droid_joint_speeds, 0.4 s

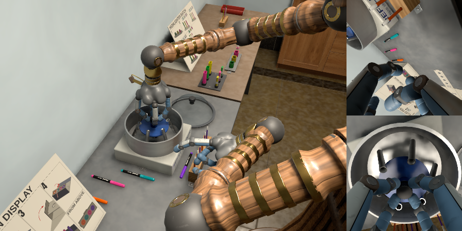R joints 58 59 -93 100 59 -93 -154, 652 -286 977, 0 0 -100, -96 -28 0, 29, tips 0 -24 180, 25 -1 180, 0 24 180, -24 0 180. L joints 19 61 -125 131 6 -109 116, 453 -40 1000, 70 -3 -71, -71 2 -70, 47, tips 0 -30 133, 17 0 179, 0 -97 179, -17 0 179. Torso joints 518. Base. Camera 454 676 1829, 9 -75 -65, -99 -14 2

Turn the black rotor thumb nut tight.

[0.01, -0.24, 0.21, 0.01, -0.21, -0.21, 1.30, 0.94, 0.000, 0.028, -0.016, -0.040, 0.001, -0.022, 0.001, -0.040, -0.023, 0.040, 0.000, -0.022, 0.00, 0.00, 0.00, 0.00, 0.00, 0.00, 0.00, 0.76, 0.000, 0.000, 0.000, 0.000, 0.000, 0.000, 0.000, 0.000, 0.000, 0.000, 0.000, 0.000, 0.000, 0.000, 0.000, 0.000]
